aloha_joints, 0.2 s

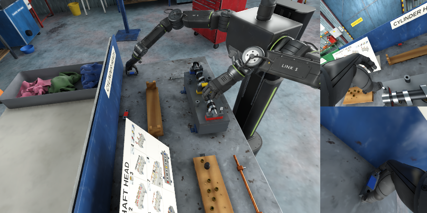R joints 90 54 -120 63 73 -34 50, 631 -472 22, 0 0 -100, 92 -39 0, 46, tips 12 -1 105, 12 80 106, 5 37 56, -8 33 51, -17 33 45. L joints 131 70 -115 136 75 -64 76, 444 190 267, 7 -22 -97, -100 -1 -7, 36, tips 12 -15 104, 20 -64 105, 5 -64 105, -8 -34 56, -18 -33 50. Torso joints 701. Base. Camera 801 603 773, -21 -65 -73, -91 40 -9
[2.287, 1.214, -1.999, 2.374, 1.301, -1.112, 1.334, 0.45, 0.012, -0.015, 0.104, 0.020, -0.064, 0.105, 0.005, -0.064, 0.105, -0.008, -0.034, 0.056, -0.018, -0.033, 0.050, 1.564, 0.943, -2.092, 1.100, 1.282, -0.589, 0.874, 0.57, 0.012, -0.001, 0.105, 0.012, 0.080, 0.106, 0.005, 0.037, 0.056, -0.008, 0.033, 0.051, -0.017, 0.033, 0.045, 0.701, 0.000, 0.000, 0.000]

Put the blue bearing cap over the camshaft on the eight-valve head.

[2.288, 1.216, -1.999, 2.376, 1.302, -1.113, 1.334, 0.45, 0.012, -0.014, 0.105, 0.020, -0.064, 0.105, 0.005, -0.064, 0.105, -0.008, -0.034, 0.055, -0.018, -0.033, 0.049, 1.593, 0.961, -2.086, 1.130, 1.274, -0.617, 0.873, 0.39, 0.015, 0.038, 0.100, 0.015, 0.044, 0.105, 0.005, 0.037, 0.055, -0.008, 0.034, 0.050, -0.017, 0.033, 0.044, 0.701, 0.000, 0.000, 0.000]
